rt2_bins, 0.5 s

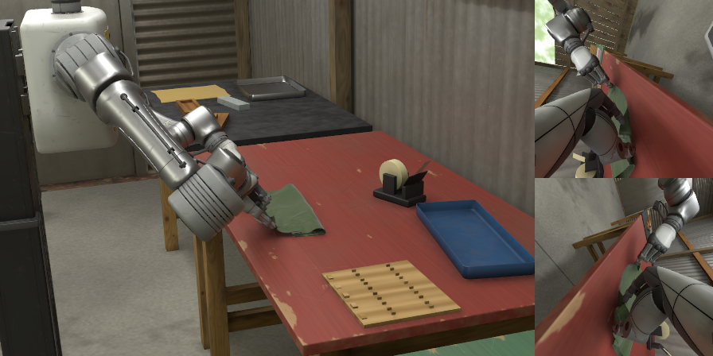R 452 -105 31, 61 -4 -79, 7 100 0, 24, tips 14 23 134, 17 80 135, 7 47 77, -11 44 68. L 466 112 30, 61 -4 -79, 7 100 0, 24, tips 14 -23 134, 17 -78 135, 7 -48 77, -11 -43 69. Base. Camera 49 -1749 680, 23 92 -31, 97 -25 -4

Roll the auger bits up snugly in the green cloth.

0 122 120 152 135 135 107 180 128 129 128 128 127 128 128 128 128 128 128 129 123 138 152 121 136 150 180 128 127 128 128 129 129 128 129 130 128 128 128 128 128 128
